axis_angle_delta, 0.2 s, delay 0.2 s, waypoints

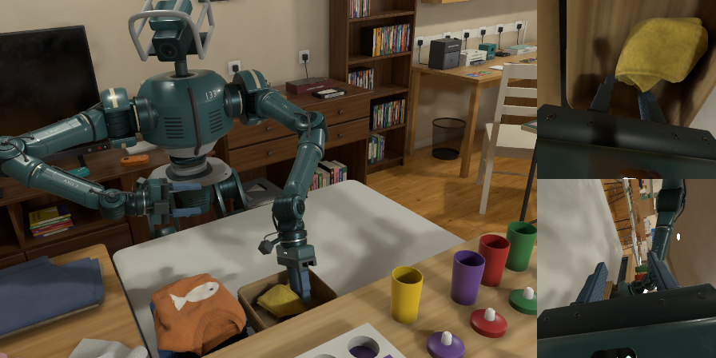R 374 -71 957, 6 99 -14, 0 14 99, 60. L 666 90 795, 43 -8 -90, -90 -11 -42, 36. Base. Camera 1430 -260 1496, -85 32 -42, 37 93 -6

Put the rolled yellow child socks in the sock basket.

right position: 0.0 0.0 0.0; rotation: 0.90 0.43 0.11 0.3
left position: -0.6 1.3 2.0; rotation: 0.35 -0.92 0.16 0.7
base: 0.0 0.0 0.0
